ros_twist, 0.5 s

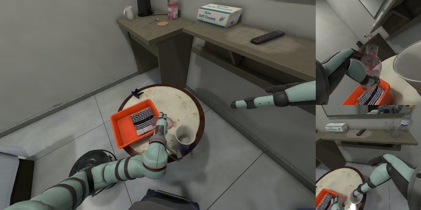R 444 -106 966, 45 53 -71, 57 -79 -22, 81, tips 13 -10 103, 18 89 104, 3 90 105. L 518 82 663, 58 -1 -81, -80 -18 -57, 52, tips 13 -6 105, 17 -71 105, 2 -72 105. Camera 295 21 1121, 56 21 -80, 22 -97 -10

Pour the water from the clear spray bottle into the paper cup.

right_twist: {linear: {x: 0.000, y: -0.001, z: 0.000}, angular: {x: 0.00, y: 0.00, z: 0.00}}
right_gripper: {position: 0.081}
right_thumb: {thumb_x: 0.000, thumb_y: 0.000, thumb_z: 0.000}
right_index: {index_x: 0.000, index_y: 0.000, index_z: 0.000}
right_middle: {middle_x: 0.000, middle_y: 0.000, middle_z: 0.000}
left_twist: {linear: {x: -0.006, y: -0.024, z: 0.012}, angular: {x: 0.65, y: -0.19, z: 0.04}}
left_gripper: {position: 0.038}
left_thumb: {thumb_x: 0.000, thumb_y: 0.000, thumb_z: 0.000}
left_index: {index_x: 0.000, index_y: 0.000, index_z: 0.000}
left_middle: {middle_x: 0.000, middle_y: 0.000, middle_z: 0.000}
